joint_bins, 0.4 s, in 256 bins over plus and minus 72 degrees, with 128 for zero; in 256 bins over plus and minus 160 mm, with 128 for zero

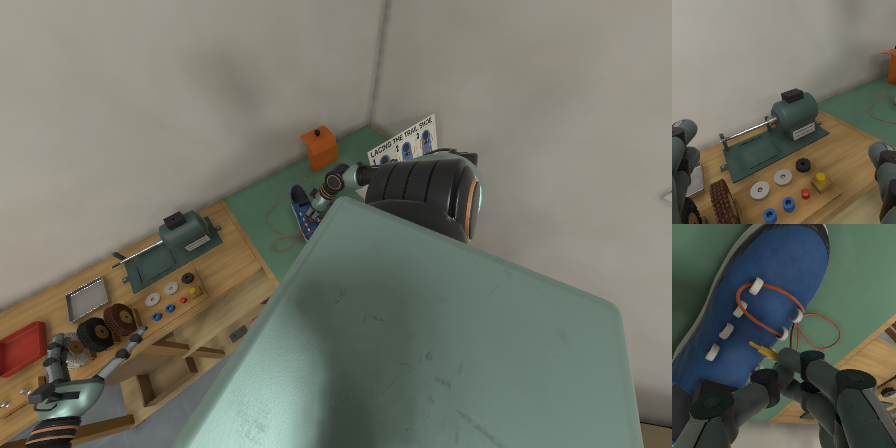R joints -26 58 95 72 -41 -104, 406 -458 936, 43 22 -88, -19 97 15, 0, tips 0 -1 145, 12 3 147, -12 2 145. L joints 5 12 87 86 -53 -1, 589 133 1075, 62 -76 -19, -78 -59 -20, 126, tips 0 75 145, 12 -74 147, -12 -74 147. Torso joints 901. Base. Head -62 57. Camera 85 -63 1649, 25 -48 -84, -89 -46 0

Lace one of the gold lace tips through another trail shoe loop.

128 128 127 128 129 129 0 128 128 128 128 128 128 128 128 128 128 128 128 128 128 128 255 128 128 128 128 128 128 128 128 128 128 128 128 128 128 128
